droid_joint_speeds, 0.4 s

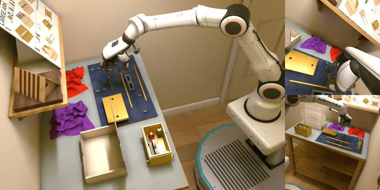R joints 47 31 78 12 44 -47, 616 -487 160, 2 0 -100, 91 -42 2, 10, tips 24 44 155, 25 88 157, 9 62 105, -14 57 93, -30 56 85. Torso joints 459. Camera 885 507 1136, -25 -61 -76, -89 44 -6

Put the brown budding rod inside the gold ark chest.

[0.18, 0.49, -0.75, -0.04, 0.47, -0.42, 0.95, 0.000, 0.003, -0.002, 0.001, 0.002, 0.000, 0.000, 0.000, 0.000, -0.002, 0.000, 0.000, 0.002, 0.000, -0.001, 0.000]
